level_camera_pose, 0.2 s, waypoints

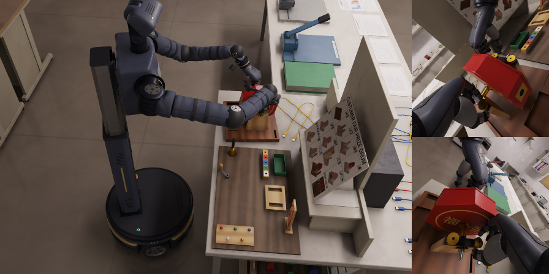R 333 1359 1498, 0 100 0, 36 0 93, 17, tips 14 24 125, 15 69 125, 6 44 73, -10 40 66, -21 39 59. L 267 1359 1645, 0 100 0, -91 0 42, 16, tips 15 -25 125, 15 -69 125, 7 -43 74, -10 -40 66, -21 -39 59. Base. Camera 1535, 1 73 69, 100 -2 0
R583840624500600500536500593017t500500500i500500500m500500500r500500500l500500500 L567840661500600500409500542016t500500500i500500500m500500500r500500500l500500500 B500500500

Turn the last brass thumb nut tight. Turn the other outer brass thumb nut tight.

R583840624500600500536500593012t501506500i500496500 L567840661500600500409500542010t500494500i500505500
